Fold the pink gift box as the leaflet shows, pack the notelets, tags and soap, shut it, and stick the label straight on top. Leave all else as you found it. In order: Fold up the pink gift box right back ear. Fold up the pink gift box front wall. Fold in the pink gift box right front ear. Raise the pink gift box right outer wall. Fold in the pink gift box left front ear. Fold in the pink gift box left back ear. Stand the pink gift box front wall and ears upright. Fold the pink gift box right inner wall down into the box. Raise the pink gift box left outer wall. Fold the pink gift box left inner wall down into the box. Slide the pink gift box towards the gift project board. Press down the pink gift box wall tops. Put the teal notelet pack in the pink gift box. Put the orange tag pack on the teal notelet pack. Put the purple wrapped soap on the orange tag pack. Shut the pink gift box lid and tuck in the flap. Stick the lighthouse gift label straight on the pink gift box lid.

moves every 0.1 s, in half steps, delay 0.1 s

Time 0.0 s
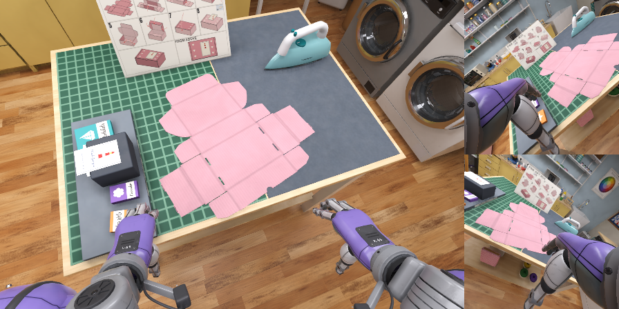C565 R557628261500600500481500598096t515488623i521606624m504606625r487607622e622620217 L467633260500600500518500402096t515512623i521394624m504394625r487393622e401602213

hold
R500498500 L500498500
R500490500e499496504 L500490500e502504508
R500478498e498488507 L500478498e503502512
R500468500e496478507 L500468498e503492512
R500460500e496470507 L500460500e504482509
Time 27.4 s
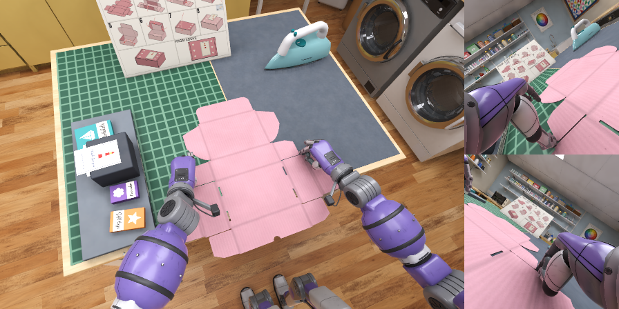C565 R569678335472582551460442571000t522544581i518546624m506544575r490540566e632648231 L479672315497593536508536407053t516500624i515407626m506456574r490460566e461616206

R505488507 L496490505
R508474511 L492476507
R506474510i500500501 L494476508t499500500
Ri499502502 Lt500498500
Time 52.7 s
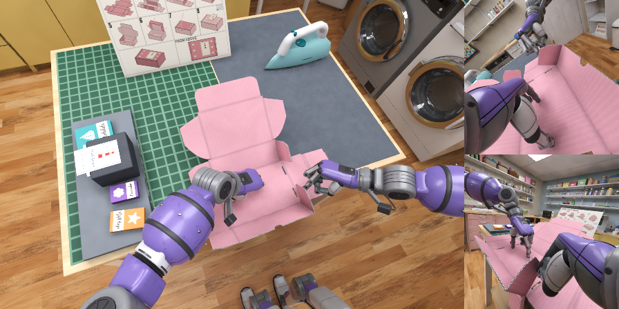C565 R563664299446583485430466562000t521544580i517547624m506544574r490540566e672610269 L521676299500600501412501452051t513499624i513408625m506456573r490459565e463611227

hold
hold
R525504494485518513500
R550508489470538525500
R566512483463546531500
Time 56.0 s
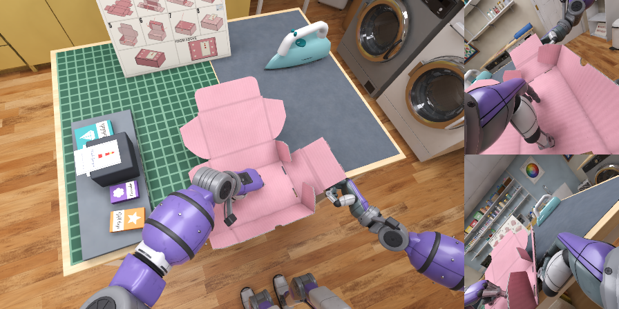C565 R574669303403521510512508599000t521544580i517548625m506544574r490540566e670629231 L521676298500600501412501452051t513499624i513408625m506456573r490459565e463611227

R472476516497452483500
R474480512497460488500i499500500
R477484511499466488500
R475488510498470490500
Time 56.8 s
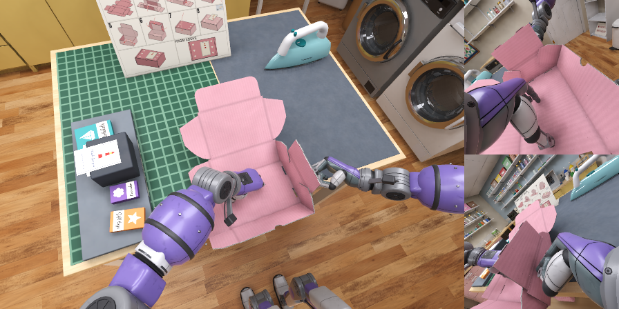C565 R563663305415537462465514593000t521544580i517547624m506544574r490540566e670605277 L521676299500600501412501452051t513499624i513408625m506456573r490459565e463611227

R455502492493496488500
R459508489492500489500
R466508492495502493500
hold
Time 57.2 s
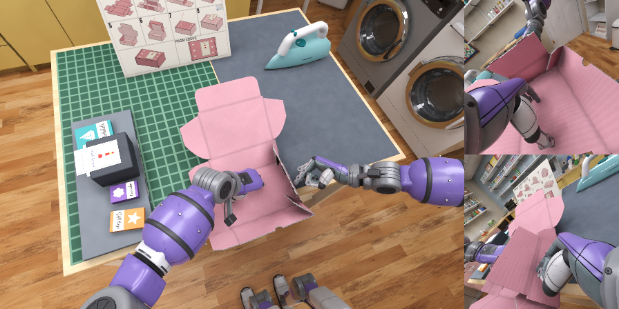C565 R555664303419542460466521591000t521544580i518546624m506544574r490540566e666609277 L521676299500600501412501452052t513499624i513408625m506456573r490459565e463611227

R490502497498500499500i499504501
hold
hold
R516494503505498507500
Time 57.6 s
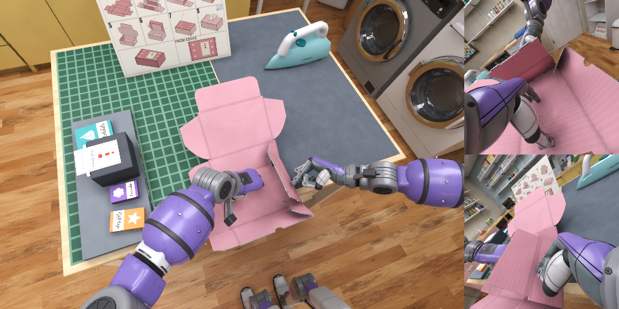C565 R555664303419542459466522591000t521544580i518545624m506544574r490540566e666610277 L521676299500600501412501452051t513499624i513408625m506456573r490459565e463611227

R540490508509500513500
R558496508510510516500i499505502
R559506502509520518500
R547512494506526516500
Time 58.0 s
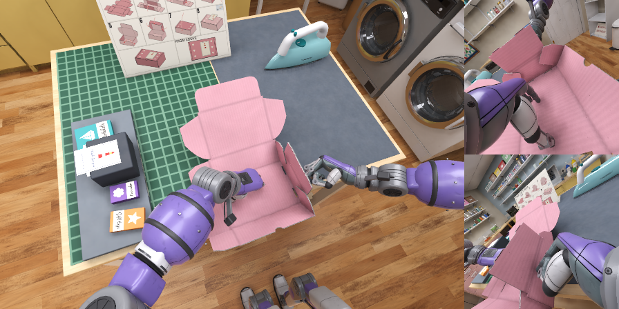C565 R564663304413536467470513594000t521544580i517550625m506544574r490540566e672608271 L521676299500600501412501452051t513499624i513408625m506456573r490459565e463611227

R535514492503530512500e520554403
R527516491501534512500i499502500e509560393
R527518491502534510500
R533514487506530505500i500497499
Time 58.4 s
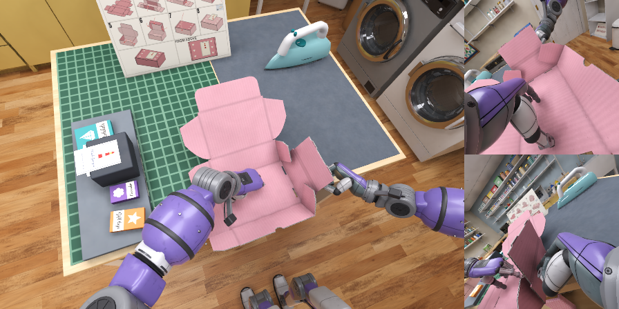C565 R571666304405529488490509599000t521544580i517552625m506544574r490540566e675618251 L521676298500600501412501452051t513499624i513408625m506456573r490459565e463611227

R553494477523512489500
R571472468536492471500i500498500
R576460463542480463500i500497499
R563462462545478462500i500499500
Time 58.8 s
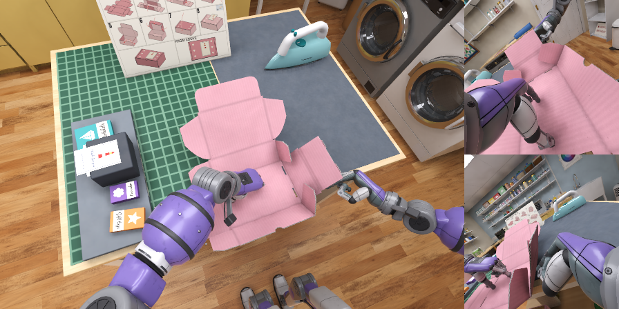C565 R582663299409542495491492599000t521544580i517550625m506544574r490540566e681615241 L521676298500600501412501452051t513499624i513408625m506456573r490459565e463611227

R520472459548476465500
R475482455547474467500
R438488454549472468500
R420492455551472469500i500499500
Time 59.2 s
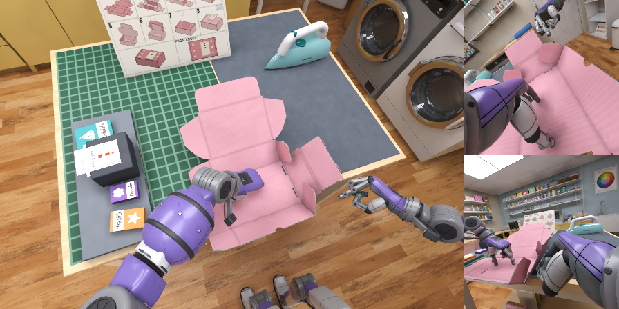C565 R583659289425567500466462586000t521544580i517549625m506544574r490540566e684611229 L521676298500600501412501452051t513499624i513408625m506456573r490459565e463611227

R411496455551472469500
R411496455550472471500e420580444
R413496456548472470500e423568461
R420496459544474473500
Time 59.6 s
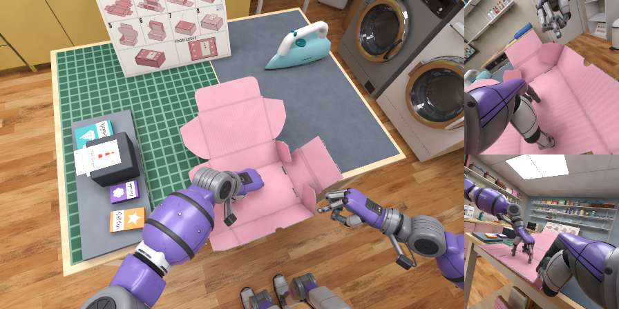C565 R565658280440579514441445559000t521544580i517547624m506544574r490540566e667629216 L521676298500600501412501452051t513499624i513408625m506456573r490459565e463611227

R451498477528484484500
R484498492509494495500
hold
hold
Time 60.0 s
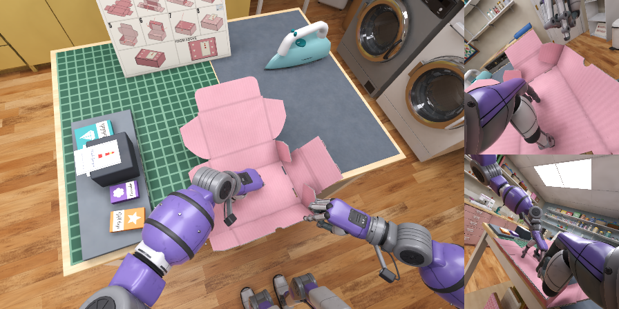C565 R559658277445581520433443548000t521544580i517547624m506544574r490540566e662633214 L521676298500600501412501452051t513499624i513408625m506456573r490459565e463611227

hold
hold
Rt499501503i499505502
Rt499498519i498520504
Rt496480539i497540504
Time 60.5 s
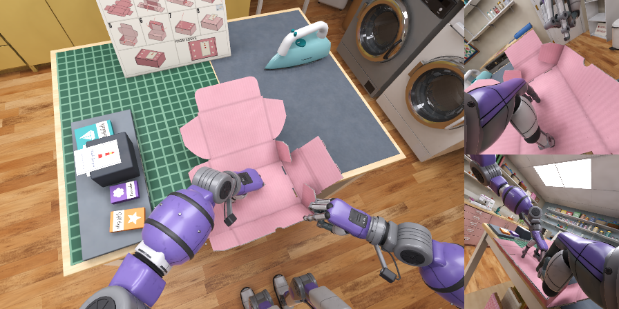C565 R559658277445581519433443548000t521545586i516553626m506544574r490540566e663633215 L521676298500600501412501452051t513499624i513408625m506456573r490459565e463611227

Rt495456540i498549499
Rt495447523i500539495
Rt498464506
Rt500483498
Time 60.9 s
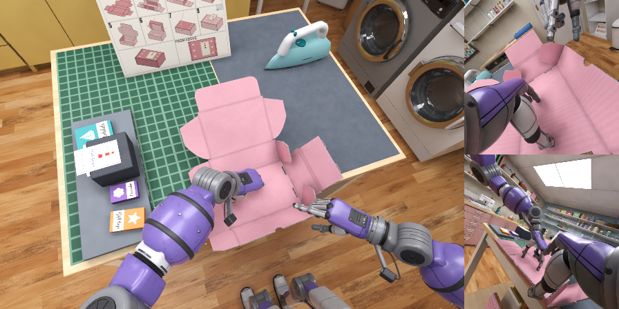C565 R559658277445581519433443548063t515494625i515601625m506544574r490540566e663633215 L521676298500600501412501452051t513499624i513408625m506456573r490459565e463611227

Rt500494498
hold
hold
hold
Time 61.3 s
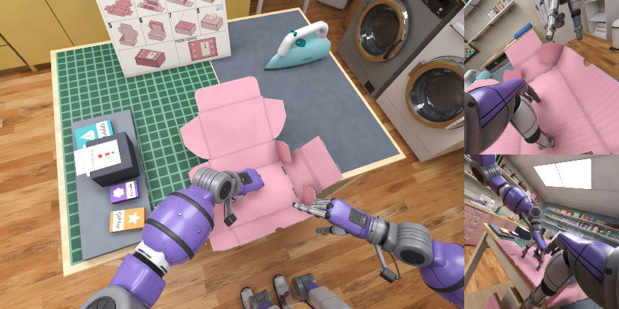C565 R559658277445581519433443548069t515488623i515601625m506544574r490540566e663633215 L521676298500600501412501452051t513499624i513408625m506456573r490459565e463611227

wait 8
R499502502e509496513
Re518492527
Re520490532
R496504500501500498500t500511502i500496500e512496526
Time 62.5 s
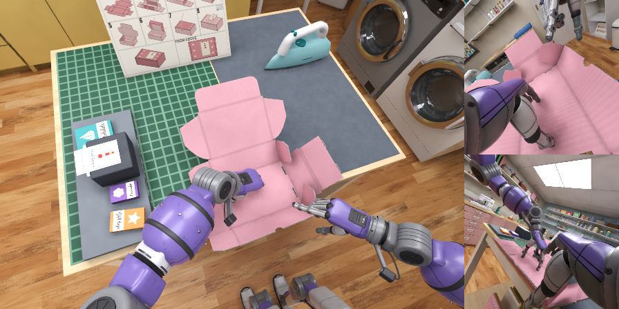C565 R559658277445581519433443548069t515488623i515601625m506544574r490540566e665631219 L521676298500600501412501452051t513499624i513408625m506456573r490459565e463611227

R487508500502500496500t500516502i500491500e496508513
R479512499503500493500t500510501i500491500e479516503
R476512499503500493500t500505500
R476514499503500493500t500503500i500500499
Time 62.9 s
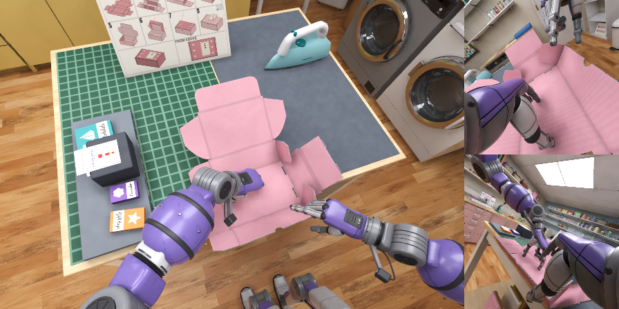C565 R556660277448583521431445547051t516501625i515591626m506544574r490540566e662634220 L521676298500600501412501452051t513498624i513408625m506456573r490459565e463610227

R475516501503500493500t500504500i500499500
R477514502505500494500t500510500i500492500m500500498r500500498
R478514500505500494500t500502500i500498500m499500500r500500499
R476514499505500494500t500499500i500501500m500500501r501500500
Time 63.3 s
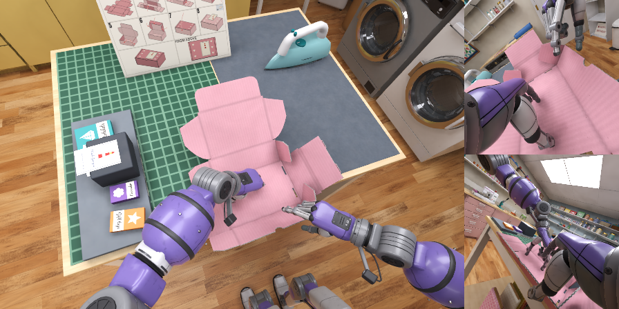C565 R552663277451584523429446545046t515506624i515589626m506544574r490540566e657637219 L521676298500600501412501452051t513499624i513408625m506456573r490459565e463611227

R476514499503498493500m500500501r500500501
R480512506503498493500
R487510523502500496500
R490504531497504496500
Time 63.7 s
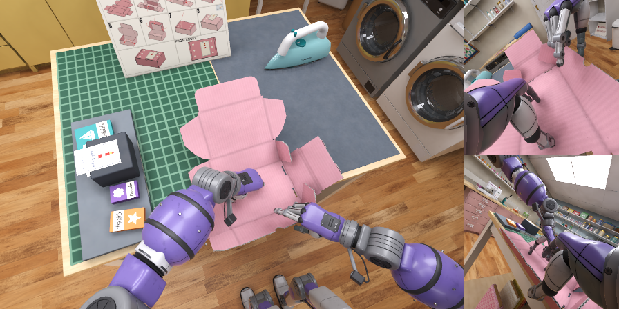C565 R547666278456586526426449543047t516505625i515589626m506544575r490540566e651641220 L521676298500600501412501452051t513499624i513408625m506456573r490459565e463611227

R491496529494510490500
R490490524489518481500
R490488526483524476500e421530498
R490490531478528472500t499500500e421528526
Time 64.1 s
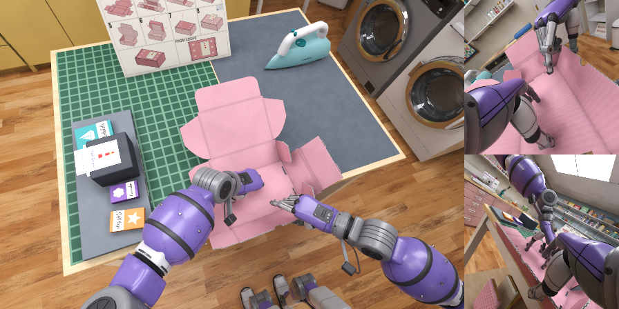C565 R546666283463590525426456550047t516505624i515589626m506544574r490540566e644644220 L521676298500600501412501452052t513499624i513408625m506456573r490459565e463611227

R491496531476530471500e428522552
R492496534475532473500t499500500e433516570
R494500535474530476500e438510579
R499508535475528479500e451504579
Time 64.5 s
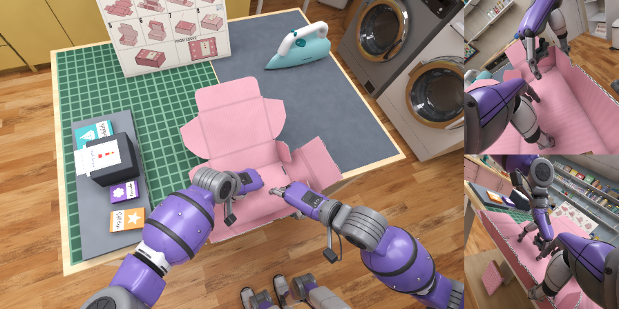C565 R545665290488599512434483573048t515503624i515589626m506544574r490540566e625649233 L521676298500600501412501452052t513499624i513408625m506456573r490459565e463611227

R508524529479522483500e478496565
R514536522485516486500t500502500e503494548
R510542511e517494528
R503538504t500503500e517498506
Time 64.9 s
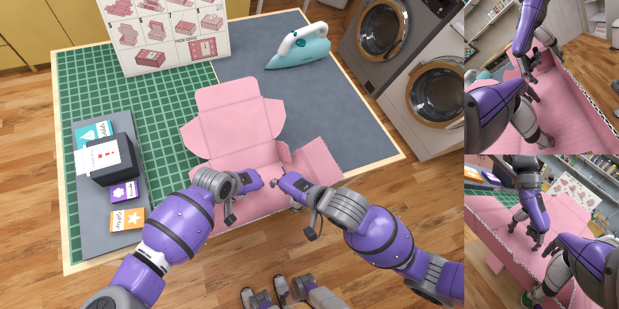C565 R547670294501600500445500583049t515503624i515589626m506544574r490540566e624648244 L521676298500600501412501452051t513498624i513408625m506456573r490459565e463611227

R501534498e514500494
R501530498t499502500
R500526500
R499516502
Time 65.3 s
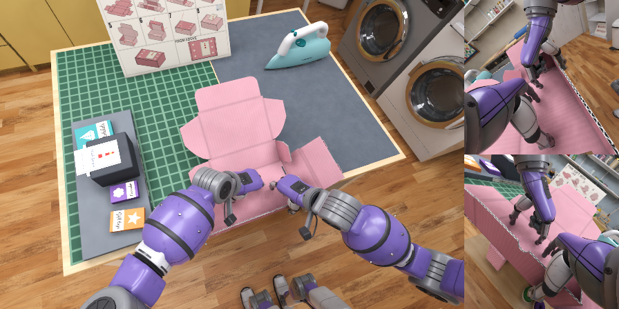C565 R547676294500600500444500583047t515505624i515589626m506544574r490540566e626648242 L521676298500600501412501452051t513499624i513408625m506456573r490459565e463611227

hold
R500514500
hold
hold
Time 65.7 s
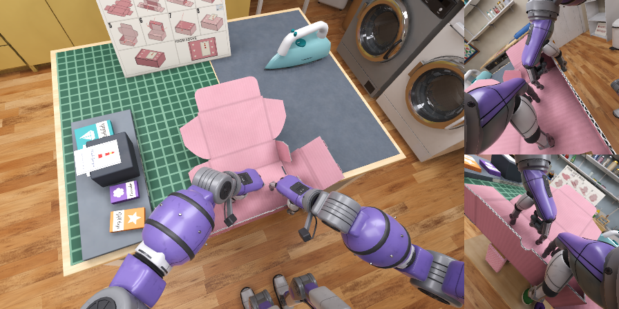C565 R547676294499600502444498583046t514505624i515588626m506544574r490540566e626648242 L521676298500600501412501452051t512499624i513408625m506456573r490459565e463611227

R502514501t501501501 L501496494
Ri501502500 L499480493496496498500
L491472496497476492500e481482480
L481476498496454485500t501501500i501499500m500500502r500500501
Rt500501500i500503500 L478484496496442480500
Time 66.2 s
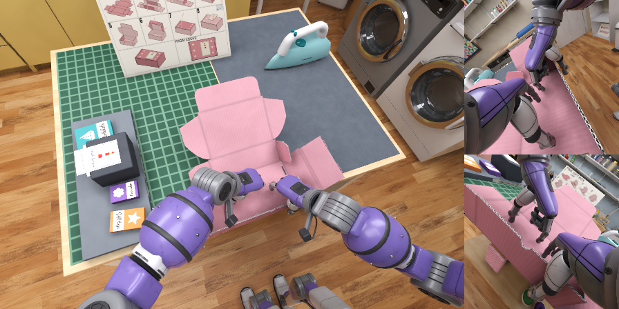C565 R547676294499600502444498583046t515505625i515588625m506544574r490540566e626648242 L520672297503600499418502442052t514499624i514408625m506456573r490459565e460608223

L477484493496440480500m500500501
Rt500500499 L477486493496440480500
L478486494496438480500
L478486494496440480500
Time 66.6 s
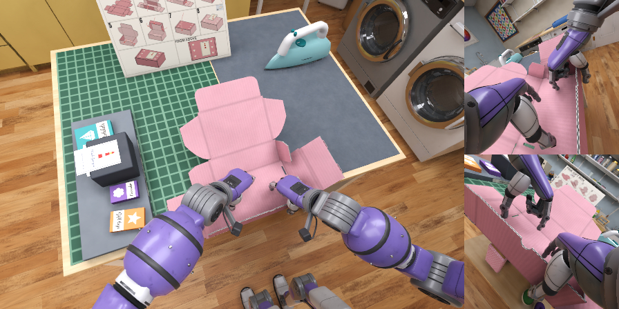C565 R547676294499600501444498583046t515505625i515588625m506544574r490540566e626648242 L516669296516599501447509416053t515499624i515407625m506456574r490459566e457608214

L478486494496440480500
Ri501504499 L478486494496438480500
L478486494496438480500
L478486494496440480500
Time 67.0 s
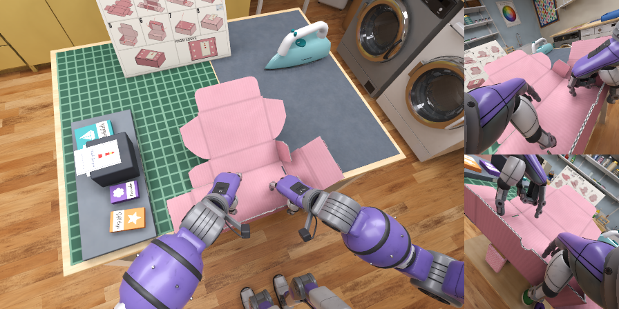C565 R547676294499600502444498583047t515504624i515589625m506544574r490540566e626648242 L512665294529595509495511401053t515499624i515407625m506456574r490459566e458611202

Ri501504500 L479488492496440480500
Rt501500501 L479488492495440482500
Ri501504501 L479486492496440480500
R500512500496500498500 L476488491499446479500
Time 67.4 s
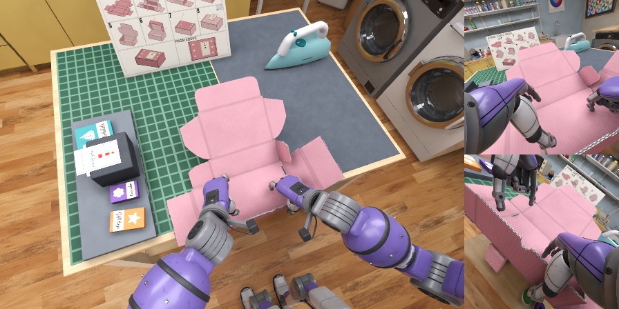C565 R547676294499600501444499583048t516504624i515589625m506544574r490540566e626648242 L508662293535591521538507408053t515499624i515407625m506456574r490459566e462617195

Rt501501500 L468492484501458479500
L449500473509488476500
Ri500502500 L431506462520518472500
Rt499504500i500495500m500500498r500500499 L429506459525530472500
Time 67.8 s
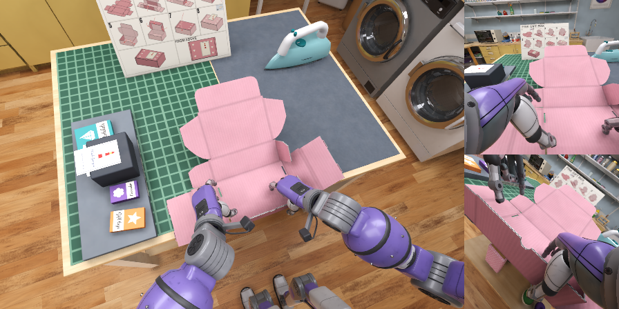C565 R547676294499600501445498583047t517504624i515589626m506544574r490540566e626648242 L500660289545583532556502417053t515499624i515407625m506456574r490459566e458608183

Rt498505500i500494500m500500497r500500497 L438504463523530476500
Rt499502500i501497500m500500497 L444506469522526477500
Rt499500500m500500497r500500497 L458516458523522471500
Rt500498500i501499500r500501498 L482530440522518464500
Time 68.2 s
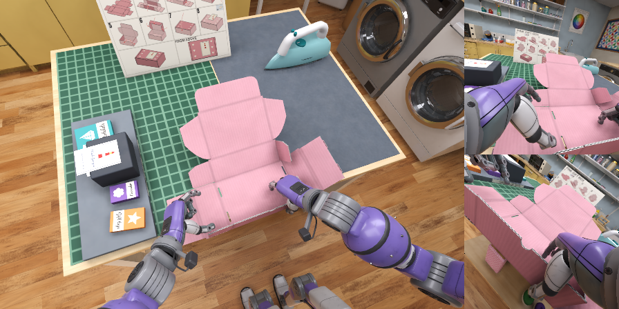C565 R546676295499600501444498583044t515507624i515587625m506544571r490540563e626648242 L488661281566567534538509408053t515499624i515407625m506456574r490459566e451591182

Ri500500501r500501499 L524534454516512468500
Rt500498500r500500501 L562528488508506479500
Rm500500501 L553514519503504490500
Ri501500500m500500502 L517506533500504496500
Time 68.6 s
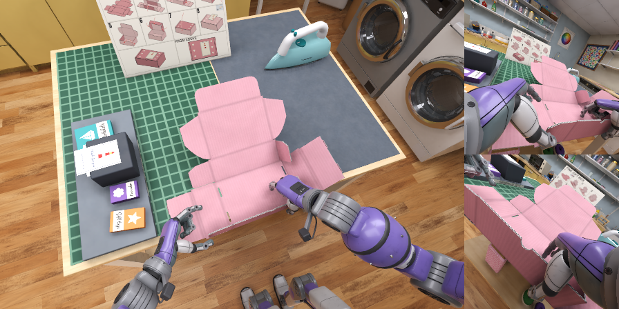C565 R547676294499600502445498583046t515505624i514588626m506544570r490541562e626648242 L495666274580550534533511406053t515499624i515407625m506456574r490459566e454598182

Rr500500501 L490500539500506500500
Rt500503501i501497500 L489500541499510502500
Rt500502500i501498500m500500499r500500499 L497498543499512502500
Rt500501500i501499500 L501498543499508502500
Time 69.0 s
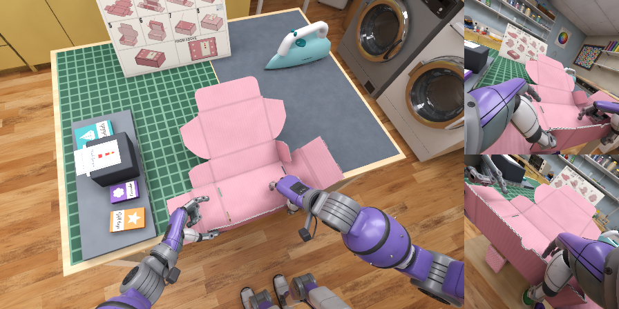C565 R547676294499600502445498583046t515505625i515588625m506544572r490541564e626648242 L494666282582550529528511405055t515501624i515407625m506456574r490459566e453601190

Rt500499500r500500499 L505498540t500498501
Ri500500501 L511500537500494500500t500497501
Rt500499500m500500501r500500501 L517500533501488498500
L521500530501488498500t501496501
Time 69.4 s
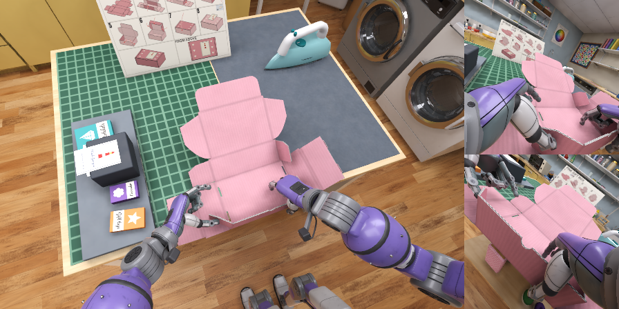C565 R547676295499600502445498583047t515504625i515588625m506544571r490540562e626648242 L495666289582550528527511404056t514502624i515407625m506456574r490459566e454603194

Rt500501500i501499500 L525500526500488500500
Rt500506500i501494500m500500499 L530502521500486500500t502496501
Rm500500497r500501498 L532502511501484498500
Rt500507500i501493500r500500497 L536502504501484498500t502497500
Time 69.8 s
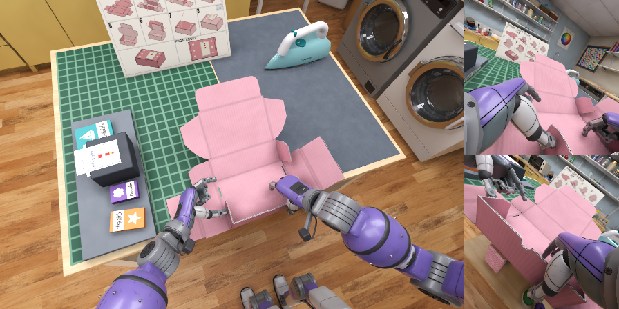C565 R546676295499600502445498583044t515507625i514587625m506544571r490540563e626648242 L501666295579549537537511408053t514499625i515407625m506456574r490459566e458610192

Rt500504500m500500497r500500497 L538502496501484498500
Rt500502500i501495500m500500498r500501498 L536502491501484498500t502500499
Rt500501500i501496500m500500499r500501499 L532502484501486498500
Rt500499500m500500501r500500501 L532502480501486498500t501503500
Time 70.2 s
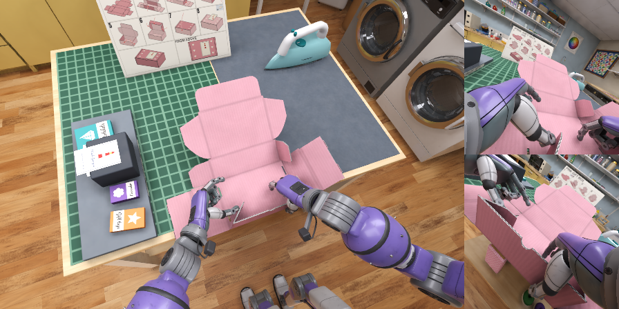C565 R546676295499600502445498583042t515508624i514587625m506544567r490541560e626648242 L508666294575548546547511412049t515496625i515407625m506456574r490459566e466620183

Ri501497500m500500502r500499502 L522502482501488498500
Rm500500503r500499502 L511502490t501504500
Rr500500502 L491502509500504500500t500503499
Rt499500500i500497501m500500502r500500502 L472502526499516502500t500503499
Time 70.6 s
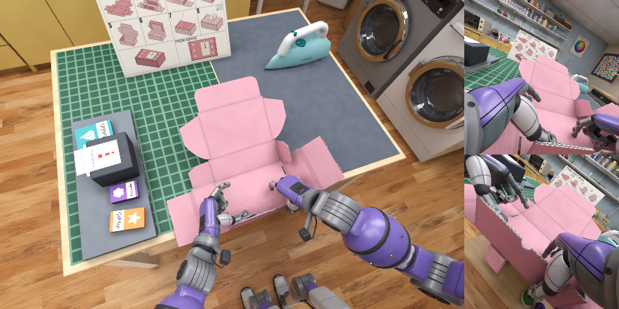C565 R547677294499600502445498583044t515507624i515588625m506544570r490541562e626648242 L512666291572548550552511415051t516498625i515407625m506456574r490459566e471623179

Ri500497501m500500502r500500502 L451500528499522502500t500503499
L437498516498526504500t500502500
Rr500500501 L413492505497520505500t499500500
Ri501499500m500500501 L387480503497512507500
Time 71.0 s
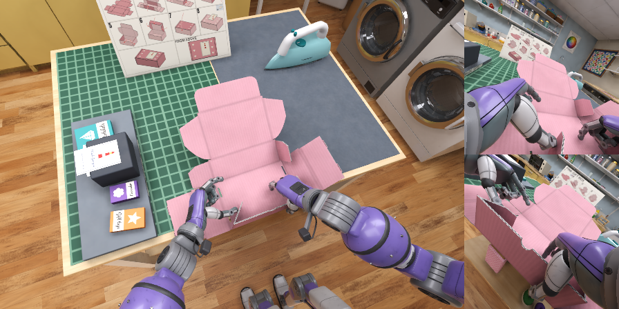C565 R546676294499600502444498583044t514506624i514587625m506544572r490541564e626648242 L502666295578549538538511408054t516501624i515407625m506456574r490459566e456608193

Rt501500500 L406482501495506506500
Rr500500501 L455490501
hold
hold
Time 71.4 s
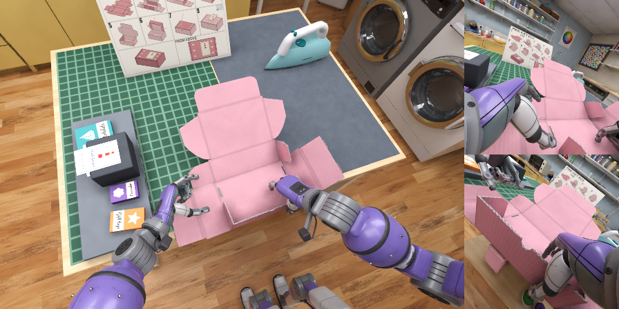C565 R546676294499600502444498583045t515506624i515588625m506544573r490541565e626648242 L487663295578553534534510406053t515500624i515407625m506456574r490459566e452600196

hold
hold
hold
L501502503
hold
